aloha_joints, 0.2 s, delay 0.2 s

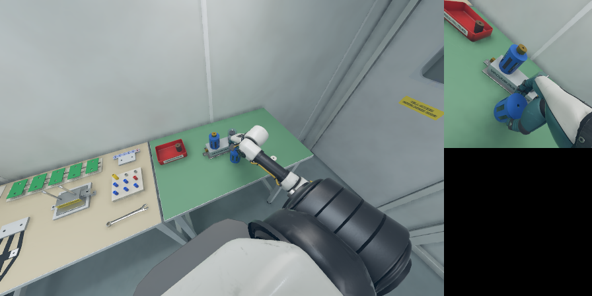R joints -8 38 114 26 -66 21, 420 -384 86, 0 0 -100, 100 -9 0, 52, tips 15 13 124, 24 80 125, 6 80 125, -10 40 61, -21 40 55. Torso joints 453. Base. Head -34 50. Camera 54 -48 701, 53 -36 -77, -56 -83 0
[-0.133, 0.666, 1.986, 0.447, -1.158, 0.368, 0.54, 0.015, 0.013, 0.124, 0.024, 0.080, 0.125, 0.006, 0.080, 0.125, -0.010, 0.040, 0.061, -0.021, 0.040, 0.055, 0.453, 0.000, 0.000, 0.000, -0.597, 0.874]

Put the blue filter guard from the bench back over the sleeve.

[0.023, 0.837, 2.056, 0.623, -1.328, 0.447, 0.38, 0.016, 0.034, 0.121, 0.023, 0.070, 0.125, 0.006, 0.069, 0.123, -0.010, 0.041, 0.057, -0.021, 0.040, 0.053, 0.453, 0.000, 0.000, 0.000, -0.597, 0.874]
